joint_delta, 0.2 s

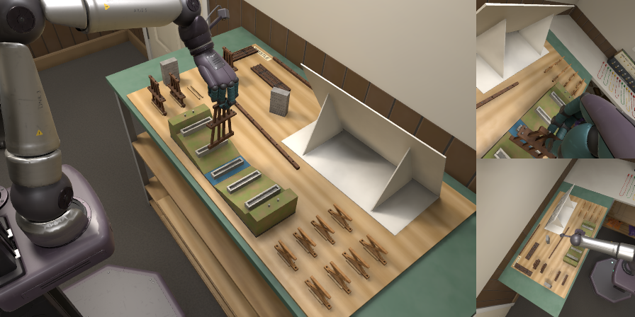R joints -42 22 -35 89 -23 74 93, 522 20 227, -4 5 -100, 21 -98 -6, 3, tips 15 39 124, 21 57 124, 4 56 122, -10 40 66, -21 39 60. Torso joints 600. Base. Camera 115 -631 861, 38 55 -74, 82 -58 0

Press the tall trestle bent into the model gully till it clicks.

R531521479531517488542497t500513496i500494498m500494497r500500500l500500500 B500500500
